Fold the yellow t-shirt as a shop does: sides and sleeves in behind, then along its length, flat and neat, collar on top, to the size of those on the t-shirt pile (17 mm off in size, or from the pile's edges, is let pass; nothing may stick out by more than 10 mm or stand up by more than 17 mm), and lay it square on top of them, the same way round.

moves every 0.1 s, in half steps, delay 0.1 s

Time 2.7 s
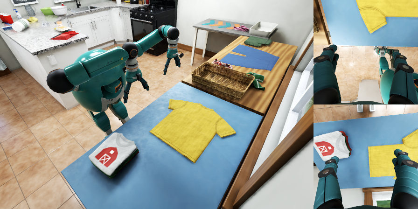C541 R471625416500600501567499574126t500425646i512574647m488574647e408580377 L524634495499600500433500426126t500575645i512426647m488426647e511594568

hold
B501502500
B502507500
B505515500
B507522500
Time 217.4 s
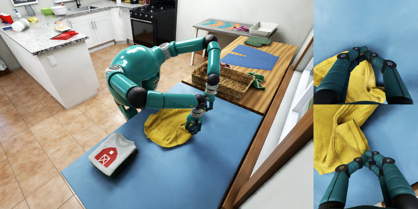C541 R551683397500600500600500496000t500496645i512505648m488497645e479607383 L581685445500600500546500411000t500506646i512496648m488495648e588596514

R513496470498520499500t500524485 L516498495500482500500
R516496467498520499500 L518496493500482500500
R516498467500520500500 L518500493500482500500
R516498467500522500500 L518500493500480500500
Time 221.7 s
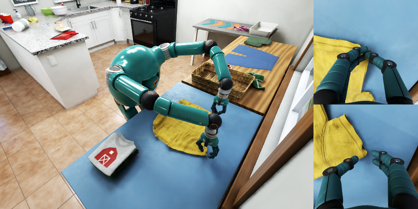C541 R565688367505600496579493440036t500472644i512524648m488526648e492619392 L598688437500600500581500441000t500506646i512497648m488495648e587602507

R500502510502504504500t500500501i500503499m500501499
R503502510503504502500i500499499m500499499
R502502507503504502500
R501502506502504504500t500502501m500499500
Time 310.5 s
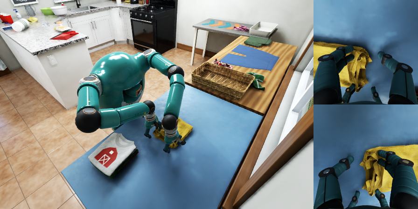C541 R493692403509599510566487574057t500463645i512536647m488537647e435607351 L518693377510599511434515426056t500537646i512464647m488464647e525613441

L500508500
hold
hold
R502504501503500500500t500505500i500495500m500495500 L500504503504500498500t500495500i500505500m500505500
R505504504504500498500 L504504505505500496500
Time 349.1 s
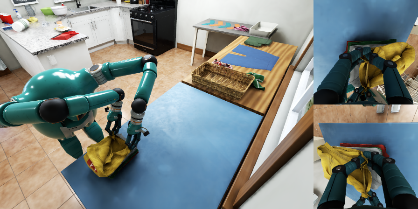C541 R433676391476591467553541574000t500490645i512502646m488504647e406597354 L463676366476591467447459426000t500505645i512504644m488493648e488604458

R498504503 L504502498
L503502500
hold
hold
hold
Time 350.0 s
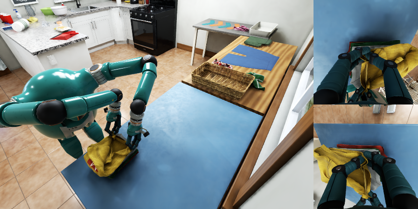C541 R433677392481595473555533577000t500489644i512506645m488506646e404596349 L464677367481595474445468423000t500506643i512499644m488492646e487602454

R502500504514500491500t500480501i500525501m500524500 L505498504513500490500t500523502m500478500
R504500505512500491500t500488501i500514501m500515501e490494480 L505500504512500491500t500515501m500487500
R504498505509500492500t500496500i500505500m500507500 L502500504510500493500t500507500m500495500
R502498504508500493500 L502500504508500493500t500502500
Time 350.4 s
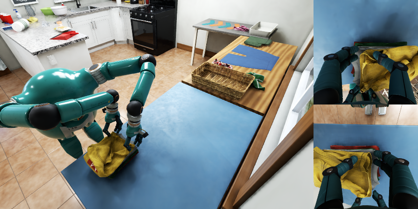C541 R434677393487597481557523579038t500472645i512527646m488527646e403595345 L465677367487597482443477421036t500527645i512475646m488473646e487599451

R502500504508500496500t500501500 L502500504506500495500
R505500504508500496500 L502500504506500495500
R505500504506500495500 L504500505506500495500
R504500505505500496500 L504498505505500496500
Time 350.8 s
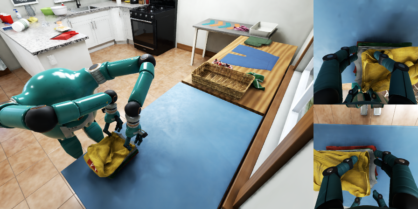C541 R435677394490599487557516580038t500472645i512527646m488527646e401595342 L466677369491599487442484420037t500528645i512474647m488473646e486598448

R502500504505500496500 L502498504505500496500
R502500504 L503500502
R502500501501500498500
hold
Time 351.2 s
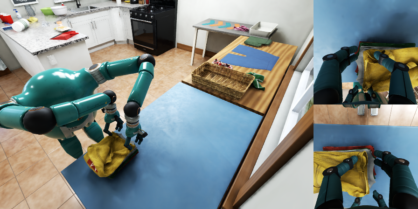C541 R435677395493599490558513581037t500472645i512527646m488527646e401596340 L466677369493599490442487419037t500528645i512474647m488473646e485597447

hold
hold
R500478500 L500496500
R500458500500502500500 L500490500
R497452498502510497500 L500484500501500498500
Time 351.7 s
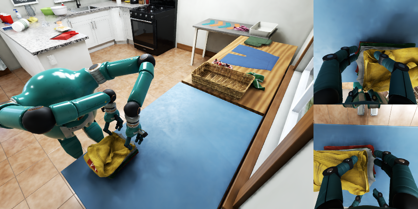C541 R435673395493599490558512581037t500472645i512527646m488527646e400595340 L467676369493599490442487419037t500528645i512474647m488473646e485597447

R493456492504518495500e479470484 L500484500
R487460485505524496500e473466477 L498484499
R479462479506528495500 L499486502
R472462471505530494500 L500484500
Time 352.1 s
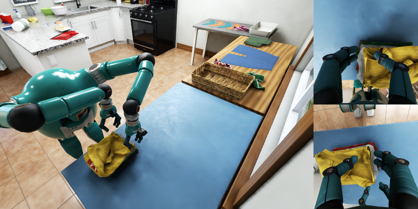C541 R433664392495600494569508572037t500472645i512527646m488527646e396589337 L466673369493599490442488419037t500528645i512474647m488473646e485596447

R466468466505530494500 L500486500503500500500
R466470466506532495500 L502484497504500498500
R467472467506532495500 L502486494505500496500
R472474471504532495500 L503486492
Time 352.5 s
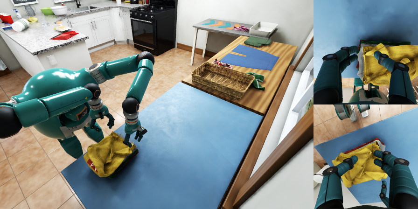C541 R426657386499600499584502554037t500472645i512527646m488527646e386583327 L467670369494600492442490419037t500528645i512474647m488473646e485594447

R474476475501534498500 L504486491505500496500
R477480477500534500500e466474489 L507486490505500496500
R479482479499532502500e469476491 L507488488505500496500
R482482481500530500500 L508488486
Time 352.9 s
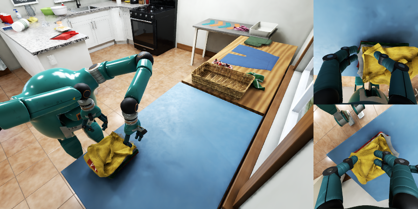C541 R421652380500600500595500532037t500472645i512527646m488527646e378578322 L468667367496600496442494419037t500528645i512474647m488473646e483593443

R482484484500530500500 L509488484502500497500
R484488485500528500500 L508490486505500496500
R485490486500526500500 L508492486505500496500
R486492489500524500500 L508494486
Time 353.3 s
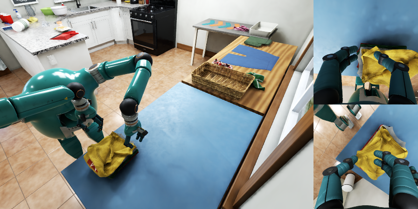C541 R417649377500600500599500511037t500472645i512527646m488527646e372575319 L470664364499600499442498419037t500528645i512474647m488473646e482592439

R489494491499520502500 L506496489501500498500
R494498495499512502500 L505496494
L501498498501500498500
hold
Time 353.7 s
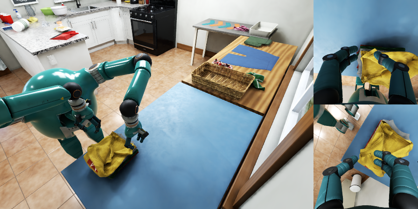C541 R415648375500600500600500498037t500472645i512527646m488527646e369574319 L471664362500600500442500419037t500528645i512474647m488473646e481592437

hold
R493498487500494500500 L500512493506500495500
R485496476500488500500 L501524488516500489500
R480496467502484501500e467504477 L500528487518500486500
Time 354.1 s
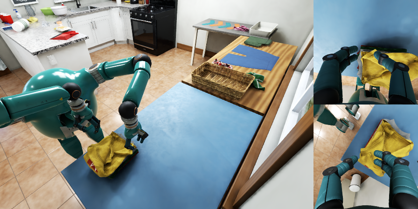C541 R415648373500600499600500501037t500472645i512527646m488527646e368574318 L471665362502600503442504419037t500528645i512474647m488473646e481592435

R478494466500484500500 L500528490518500486500
R477494465500482500500 L499528494516500489500
R475494463500480500500 L498528496512500491500
R474496458500480500500 L497530498508500493500e488506473
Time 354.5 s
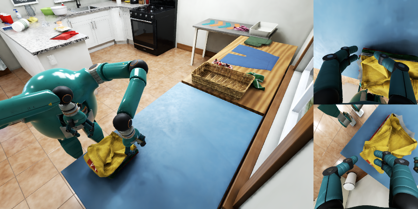C541 R409647365500600500599500516037t500472645i512527646m488527646e358576311 L471672360512598517443520421037t500528645i512474647m488473646e476595423

R473496457500480500500 L494532501506500495500
R473496457500478500500 L495526504505500496500
R473498457499478502500 L494520505504500498500
R474498455499478502500 L492504507
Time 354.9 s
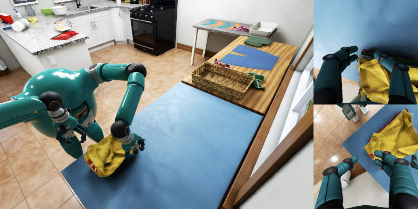C541 R404646356500600500595500530037t500472645i512527646m488527646e350578306 L470677361514597521443525422037t500528645i512474647m488473646e475596419

R472500454500476500500 L493496510497500500500
R471500455500476500500 L493488512496500502500
R474500455500478500500 L492484514495500504500
R476502456500478500500e452512491 L491482516492500507500
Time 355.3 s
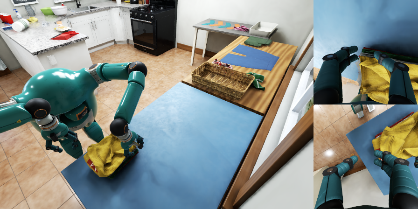C541 R398646346500600500589500546037t500472645i512527646m488527646e340582302 L468676363514597519443524421037t500528645i512474647m488473646e476595421

R476504456499478502500 L492482517490500507500
R474504458499478502500 L491482518491500506500
R476504459500478500500 L488484519494500505500
R479504461500480500500 L488486519495500506500
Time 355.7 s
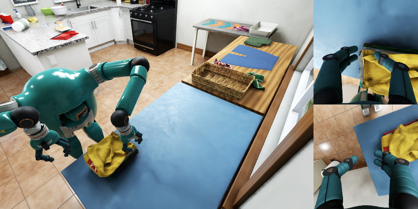C541 R393647337500600500580500560037t500472645i512527646m488527646e329586300 L466672366510599512442516420037t500528645i512474647m488473646e478593429

R481504463499480502500 L487488520494500505500
R481504465499482502500 L489492521494500505500
R484504468500484500500 L487496523495500504500
R485506471500486500500 L486500522498500503500
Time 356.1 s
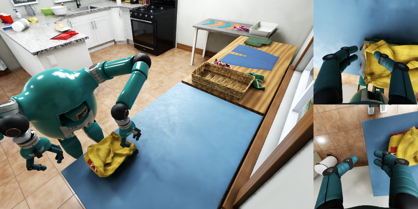C541 R389647329500600500571500571037t500472645i512527646m488527646e321589299 L464670371506600508442510419037t500528645i512474647m488473646e480591435

R487506475500486500500 L486500522498500503500
R492504484 L487500523498500503500
L487502523
L487506520
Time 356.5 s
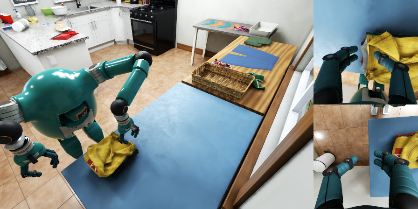C541 R387648324500600500565500576037t500472645i512527646m488527646e316591299 L461670375504600506442507419037t500528645i512474647m488473646e482591440

L489510517
L491512516e500494507
L491514516e500494507
L493512512e502504504
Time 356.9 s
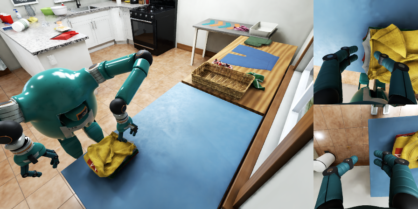C541 R387648325500600500565500576037t500472645i512527646m488527646e316591299 L458672379504600506442507419037t500528645i512474647m488473646e482590443

L494514511e502504501
L497514508501500498500e501504498
L497512508
L498492506499500502500
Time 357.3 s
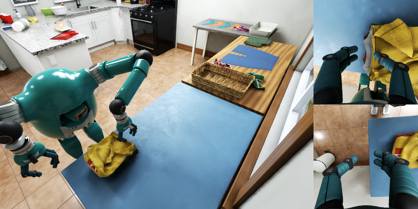C541 R387648325500600500565500576037t500472645i512527646m488527646e316591299 L457675381505600507442508419037t500528645i512474647m488473646e482591443

L500468503495500504500
L500458500495508504500
L498462499498516503500
R500500500 L495464494498522503500
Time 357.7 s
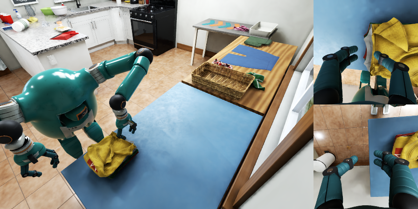C541 R387648325500600500565500576037t500472645i512527646m488527646e316591299 L457669382503600504438505421037t500528645i512474647m488473646e483590447

L492468491498524503500
L490474490498524503500
L490480487498522503500
L487486485498520503500
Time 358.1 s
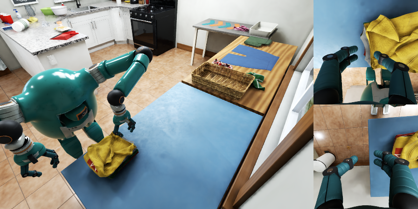C541 R387648325500600500565500576037t500472645i512527646m488527646e316591299 L455663380501600501426502433037t500528645i512474647m488473646e482588448

L487492487499516502500
L492498494500510500500
L497500498
hold
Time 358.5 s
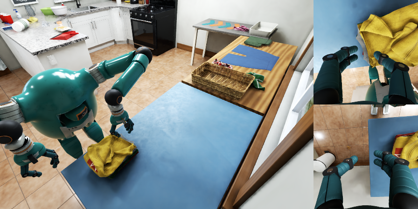C541 R387648325500600500565500576037t500472645i512527646m488527646e317591299 L453661378500600500419500441037t500528645i512474647m488473646e482588446

hold
L506500495499506502500
L510500490499514504500
L511500489499520504500e501504498
L511502489499522504500e501504496
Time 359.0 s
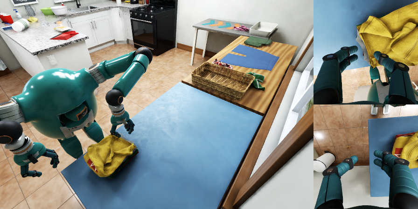C541 R387648325500600500565500576037t500472645i512527646m488527646e317591299 L454661377499600500417499445037t500528645i512474647m488473646e482589446

L513502487499524504500e502506497
L514502485498526506500
L515504484498526506500
L515504484499526504500
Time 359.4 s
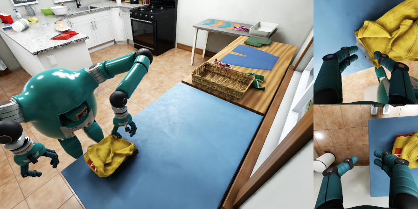C541 R387648325500600500565500576037t500472645i512527646m488527646e316591299 L456662374495600499408495461037t500528645i512474647m488473646e483590445

L512504484499528504500
L512504484500530507500
L512506484500530507500
L513508483498530506500
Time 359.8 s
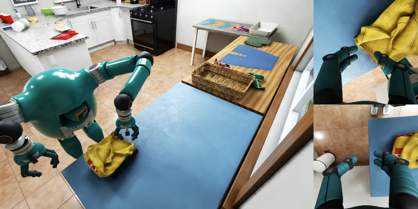C541 R387648325500600500565500576037t500472645i512527646m488527646e316591299 L459662370490600500402490481037t500528645i512474647m488473646e483593443

L512506484498532506500
L511506486500532507500
L509508484500532507500
L509508484498532506500
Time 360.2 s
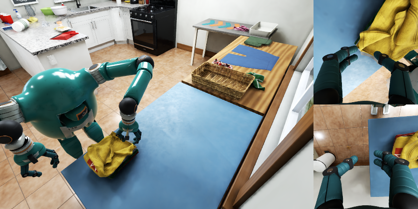C541 R387648325500600500565500576037t500472645i512527646m488527646e317591299 L462664367485599502401485504037t500528645i512474647m488473646e484597440

L508508483501532506500
L508508483502532507500
L506510482504530508500
L506510482505530506500e490510464
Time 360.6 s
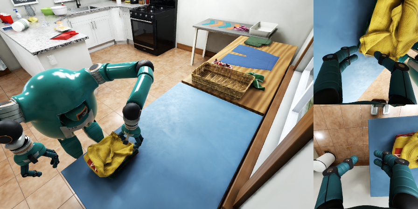C541 R387648325500600500565500576037t500472645i512527646m488527646e317591299 L463666363481598506406480527037t500528645i512474647m488473646e484601435

L505510481505530506500
L503510482505530506500
L504512485504528508500
L503514487504526508500
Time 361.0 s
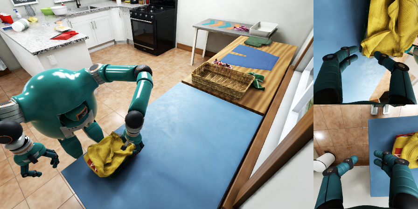C541 R387648325500600500565500576037t500472645i512527646m488527646e317591299 L464668360478596514415474547037t500528645i512474647m488473646e481604427

L501516488505526506500
L502518491504526505500
L501520496504522505500
L500522497502518504500
